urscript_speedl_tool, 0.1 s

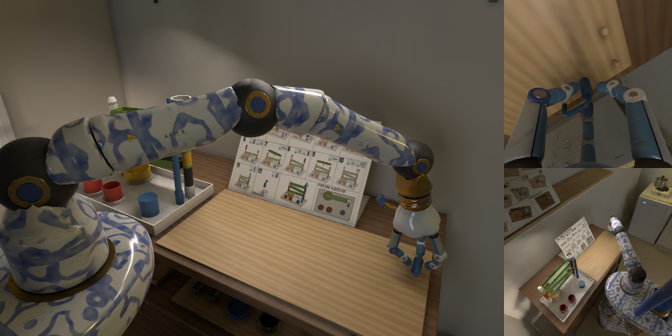R 372 504 567, 27 96 0, 96 -27 -3, 31, tips 0 -23 146, 21 12 147, -20 12 146. Base. Camera 554, 0 44 90, 100 0 0

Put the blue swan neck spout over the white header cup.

speedl(in_tool([-0.001, -0.003, 0.006, 0.00, 0.00, 0.00]), a=5)
rq_move(199)
set_thumb([0.000, 0.000, 0.000])
set_index([0.000, 0.000, 0.000])
set_middle([0.000, 0.000, 0.000])
set_base([0.000, 0.000, 0.00])
